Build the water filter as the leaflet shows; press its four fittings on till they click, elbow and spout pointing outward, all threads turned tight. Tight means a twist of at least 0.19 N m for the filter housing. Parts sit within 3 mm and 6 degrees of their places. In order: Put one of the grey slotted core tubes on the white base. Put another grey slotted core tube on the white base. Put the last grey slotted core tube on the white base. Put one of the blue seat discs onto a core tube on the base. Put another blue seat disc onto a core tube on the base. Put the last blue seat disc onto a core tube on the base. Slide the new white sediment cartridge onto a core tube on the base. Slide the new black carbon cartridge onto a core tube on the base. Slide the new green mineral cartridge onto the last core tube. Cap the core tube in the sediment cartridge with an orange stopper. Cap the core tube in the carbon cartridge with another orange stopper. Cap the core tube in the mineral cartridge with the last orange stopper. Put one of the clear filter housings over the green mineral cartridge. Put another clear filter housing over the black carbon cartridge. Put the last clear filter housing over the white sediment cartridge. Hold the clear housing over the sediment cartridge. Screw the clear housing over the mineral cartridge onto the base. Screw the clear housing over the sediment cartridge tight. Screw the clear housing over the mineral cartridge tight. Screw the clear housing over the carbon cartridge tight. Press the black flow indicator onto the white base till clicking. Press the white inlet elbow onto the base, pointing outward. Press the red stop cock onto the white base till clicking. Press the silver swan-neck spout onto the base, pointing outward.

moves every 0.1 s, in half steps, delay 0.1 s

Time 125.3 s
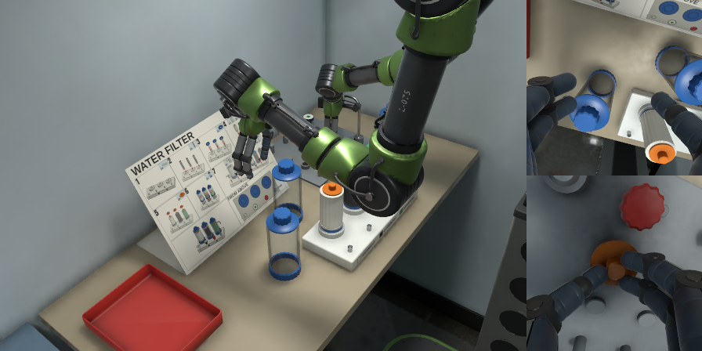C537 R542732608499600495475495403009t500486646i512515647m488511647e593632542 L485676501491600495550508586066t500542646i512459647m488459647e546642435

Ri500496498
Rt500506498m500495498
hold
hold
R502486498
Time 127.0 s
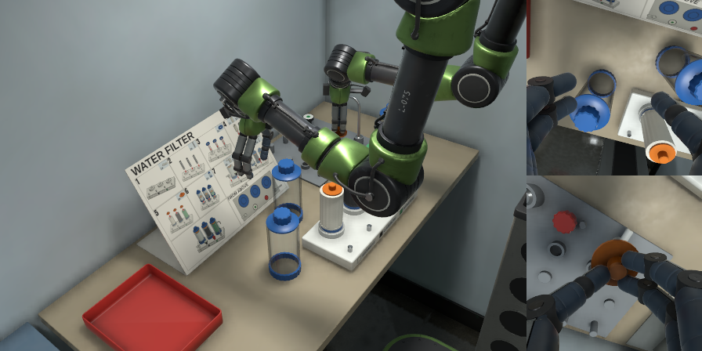C537 R545705581499600496492496400007t500488645i512515646m488510647e614642520 L485676500491600495550508586066t500542646i512459647m488459647e546642435

R573398374500484500500
R571414372498484500500
R569432374498484500500
R561454387498484500500
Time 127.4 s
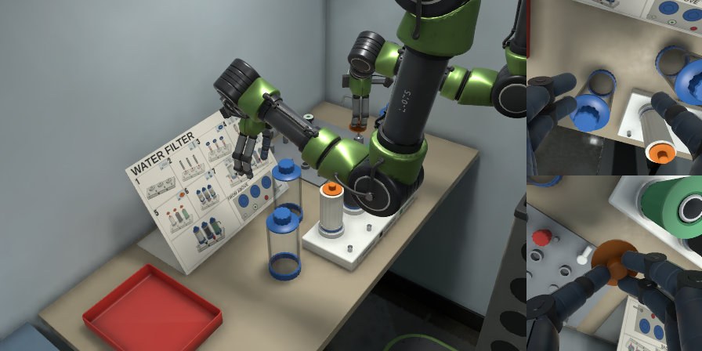C537 R555690562498600496501496400007t500488645i512515646m488510647e631643509 L485676501491600495550508586066t500542646i512459647m488459647e546642435

R553472404498486500500
R540486429498490500500
R529494451498492500500
R518498472
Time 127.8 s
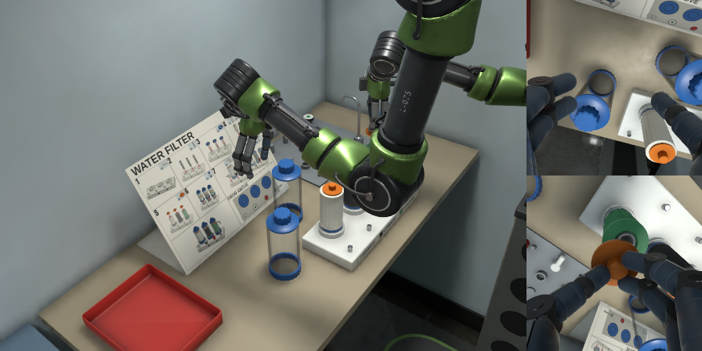C537 R563685548499600496508496400007t500488645i512515646m488510647e645641505 L486676500491600495550508586066t500542646i512459647m488459647e546642435

R510500485t500504498i500494498m500496498
R505500493
hold
Ri500495498m500496499
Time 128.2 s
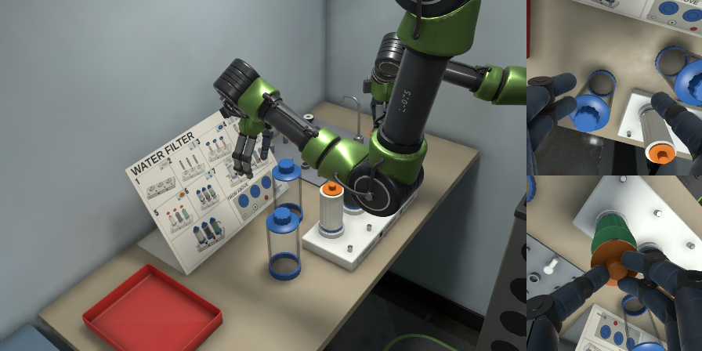C537 R564685545499600495510495401008t500487645i512515646m488510646e648640505 L485676501491600495550508586066t500542646i512459647m488459647e546642435

hold
R502500498
R500510498
R500520498
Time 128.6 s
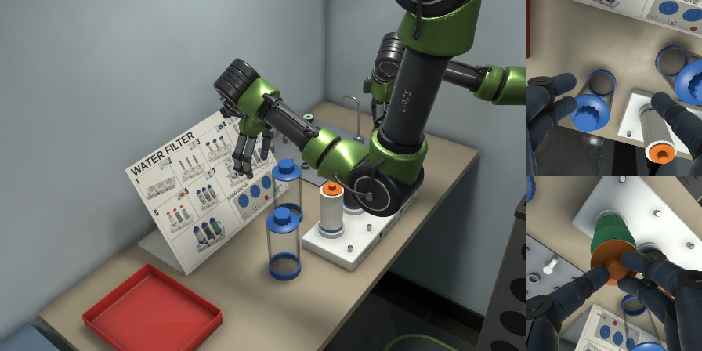C537 R564685545499600495510495401008t500487645i512515646m488510647e648640505 L485676501491600495550508586066t500542646i512459647m488459647e546642435

R498530498502500498500
R501536496
R501536496
R500534498
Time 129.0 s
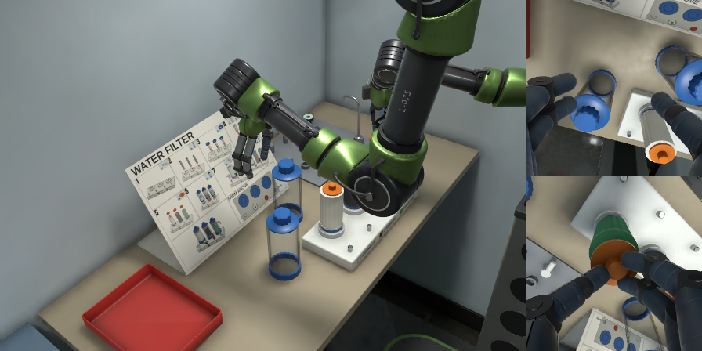C537 R564690545500600496510496401008t500487645i512515646m488509647e648640505 L485676501491600495550508586066t500542646i512459647m488459647e546642435

R500528498
R502524500
R502516500
hold
